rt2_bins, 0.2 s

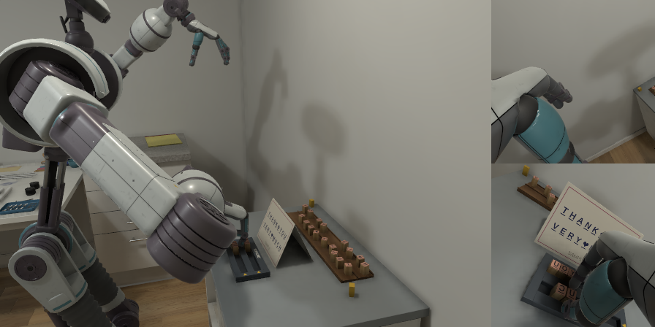R 450 -96 47, 5 -1 -100, 100 -6 5, 9, tips 21 37 153, 24 80 155, 9 54 84. L 480 462 583, 0 0 -100, -100 0 0, 119, tips 21 14 152, 30 -130 154, 6 -130 154. Base. Camera 278 -1092 619, 20 93 -30, 97 -22 -3

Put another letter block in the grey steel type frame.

0 130 126 155 128 128 128 233 128 128 128 128 128 128 128 128 128 128 128 128 128 128 128 0 128 128 128 128 128 128 128 128 128 128 128 128
